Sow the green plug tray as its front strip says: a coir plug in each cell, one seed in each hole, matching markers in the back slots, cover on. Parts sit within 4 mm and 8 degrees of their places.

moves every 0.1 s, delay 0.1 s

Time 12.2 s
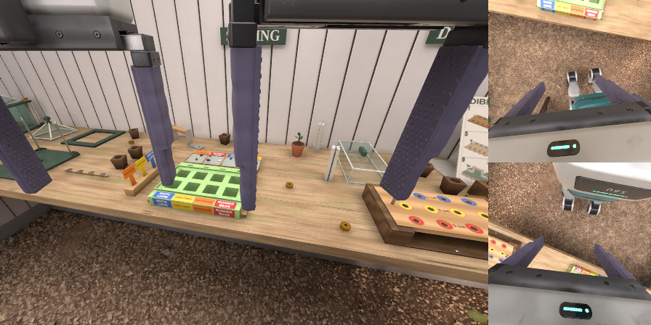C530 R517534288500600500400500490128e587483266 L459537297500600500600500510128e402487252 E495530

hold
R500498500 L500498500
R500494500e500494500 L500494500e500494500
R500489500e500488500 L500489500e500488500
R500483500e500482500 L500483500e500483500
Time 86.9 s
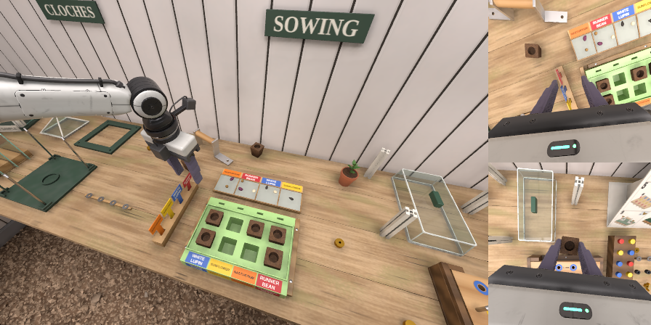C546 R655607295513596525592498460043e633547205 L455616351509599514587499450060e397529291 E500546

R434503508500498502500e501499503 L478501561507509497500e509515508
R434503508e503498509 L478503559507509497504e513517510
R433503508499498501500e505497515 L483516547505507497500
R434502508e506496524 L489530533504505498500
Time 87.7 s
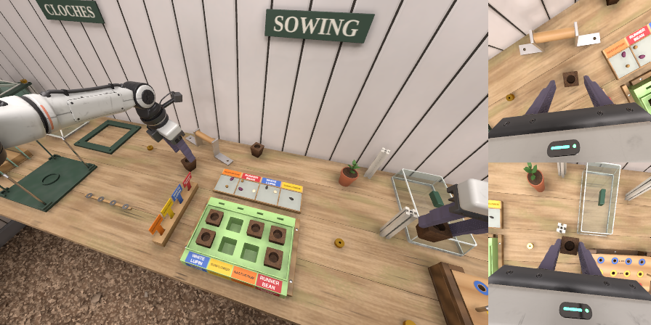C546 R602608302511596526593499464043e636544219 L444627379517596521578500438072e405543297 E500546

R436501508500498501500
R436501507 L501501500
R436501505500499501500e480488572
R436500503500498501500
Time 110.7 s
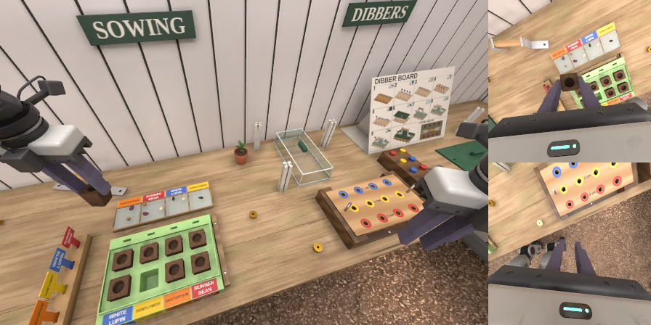C546 R581600290500600500596500473027e636540239 L414594310500600508600500500043e365529248 E500546

L505490443493499500500
L504493456495499500500
L502496471496499500500
L501498486
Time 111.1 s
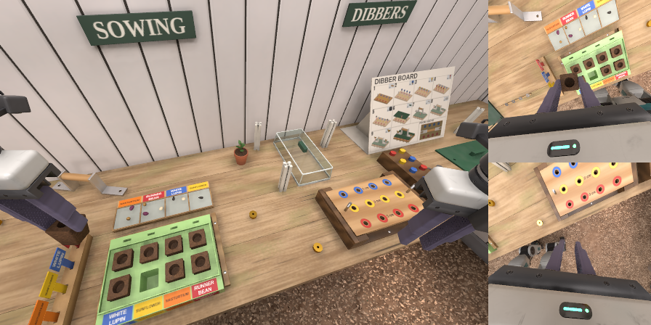C546 R581600290500600500596500473027e636540239 L416590291499600501600500502043e362534239 E500546

L501499496
hold
hold
B500500501
B500500510
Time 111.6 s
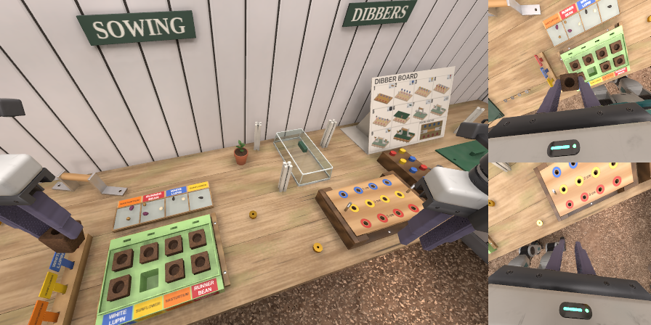C546 R581600290500600500596500473027e636540239 L416590289500600500600500502043e362534238 E500546

B500500527
R499500501 L499500499 B500500544
B500500556
L499500499 B500500560
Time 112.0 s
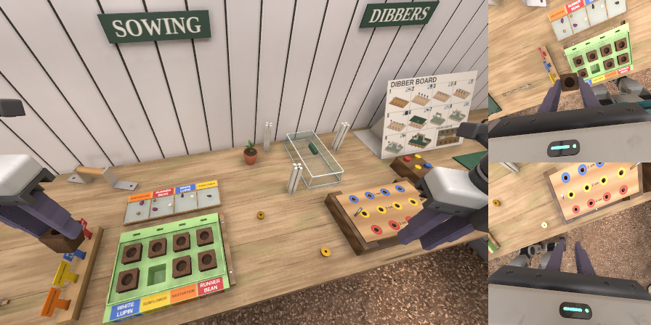C546 R581600290500600500596500473027e635540243 L416590289500600500600500502043e361535235 E500546

B500500556
L500500500 B500500546
B500500530
hold
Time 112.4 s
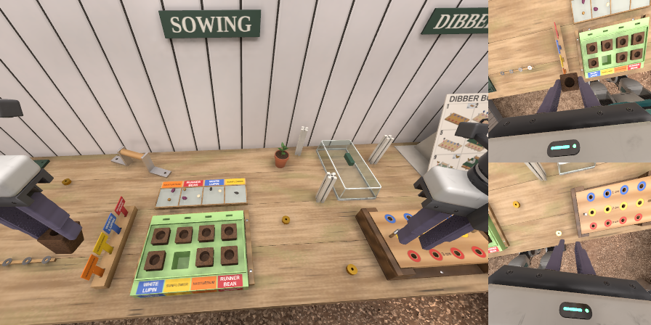C546 R581600290500600500596500473027e636540240 L416590289500600500600500502043e362535238 E500546

R501500499 L501500501
hold
hold
hold
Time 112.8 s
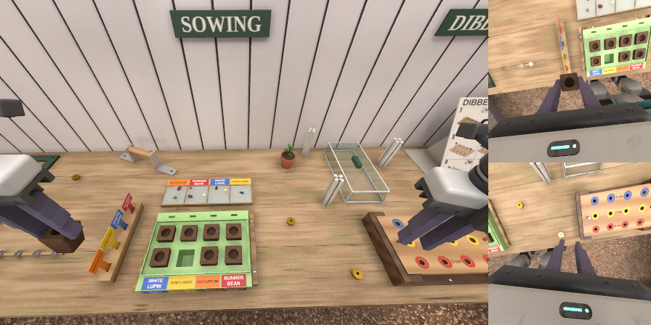C546 R581600290500600500596500473027e635540239 L416590289500600500600500502043e362534238 E500546

L506502501501506500500
L513505502502513500500
L522508504504523499500
L530511505506531498500
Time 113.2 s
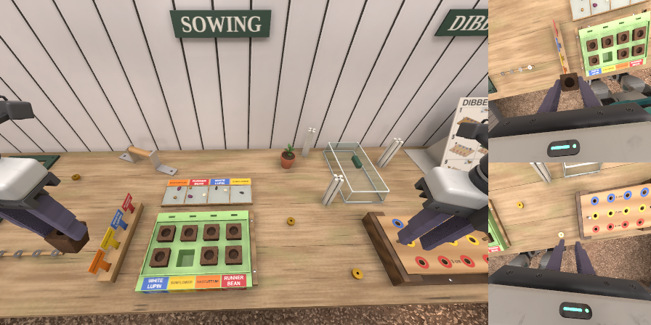C546 R581600290500600500596500473027e636540239 L419592290500600502599501488043e363533241 E500546

L535513504506535497500
L537513504506536497500
L538513505506536496500e506492519
L538513504505536495500e507491519
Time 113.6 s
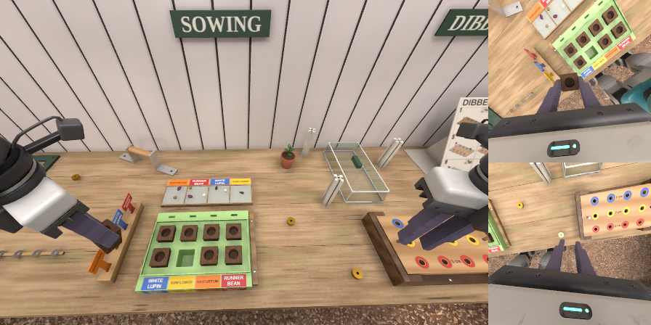C546 R581600290500600500596500473027e636540239 L433597292505599509583501445043e364530248 E500546

L537513503504536494500
L537514503503536493500
L537518503502535493500
L535524502502533493500
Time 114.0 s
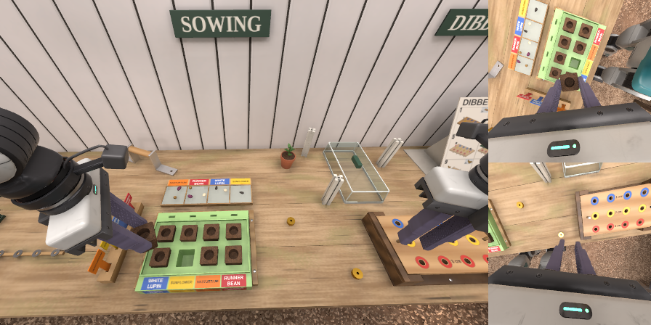C546 R581600290500600500596500473027e636540239 L451604293520598507536500407043e370528261 E500546

L526532501502525495500
L515537501501515497500e509511519
L506531500500506498500e506509511
L501520500
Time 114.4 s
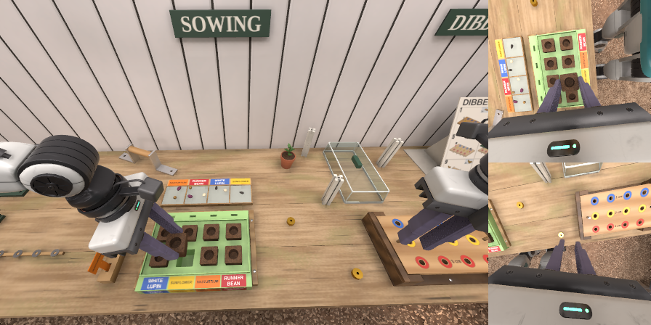C546 R581600290500600500596500473027e636540239 L461618294527596501504500400043e375532270 E500546

L499509500
hold
hold
hold
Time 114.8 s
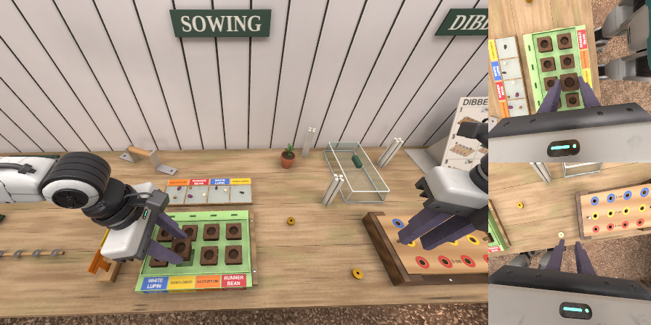C546 R581599290500600500596500473027e636540239 L461621294528596501504500400043e375533270 E500546

hold
L499504501
L498509501
L498516500
L499522500
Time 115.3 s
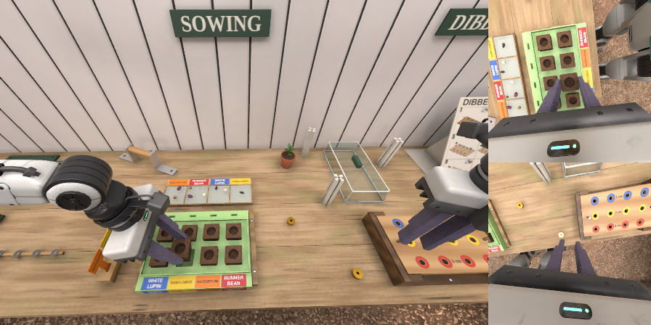C546 R581599290500600500596500473027e636540239 L461624294528596501504500400043e375534271 E500546

L499524500
L499521500
L500513500
L500506500501500500510
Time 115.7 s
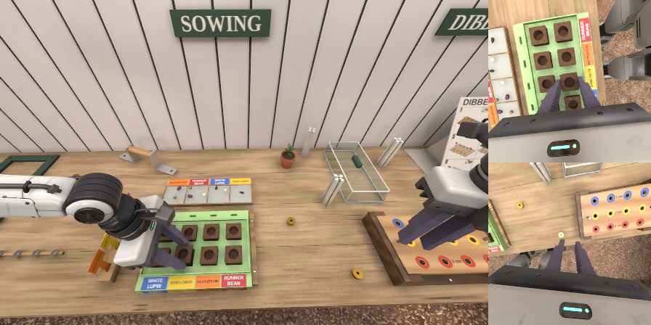C546 R581599290500600500596500473027e636540239 L460634294528596501504500400043e376539273 E500546

L500502500501500500505
L500501500500500500500
hold
hold
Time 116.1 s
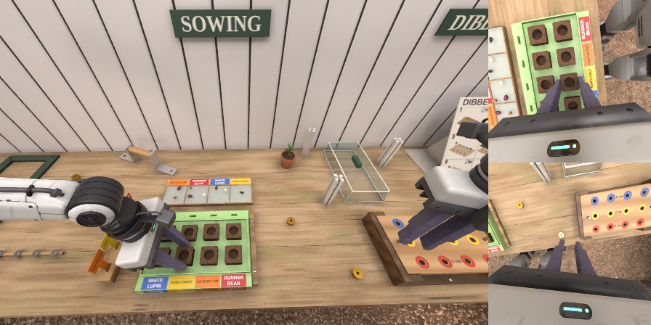C546 R581599290500600500596500473027e636540239 L460634294528596501504500400049e376539273 E500546

L500500500
hold
hold
L500497500500500508500
L500494500499500516500e529486533
